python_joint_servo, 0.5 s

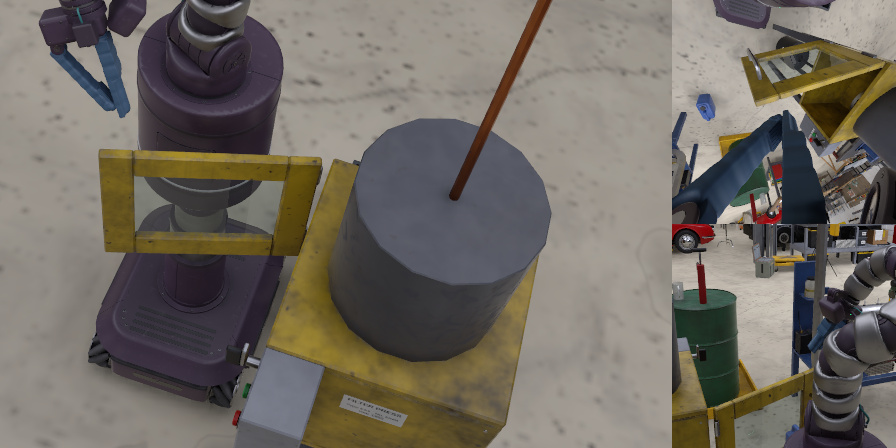R joints 30 -6 31 29 -30 27 -27, 310 -65 1287, 27 42 -87, -38 87 30, 0. Torso joints 304. Camera 1294 375 2632, -56 -2 -83, -27 95 16
arm.servo_j([0.523, -0.105, 0.540, 0.511, -0.532, 0.468, -0.475])
arm.gripper.move(0.000)
torso.move(0.304)

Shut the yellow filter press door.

arm.servo_j([0.947, 0.000, 0.633, 0.550, -0.530, 0.453, -1.053])
arm.gripper.move(0.001)
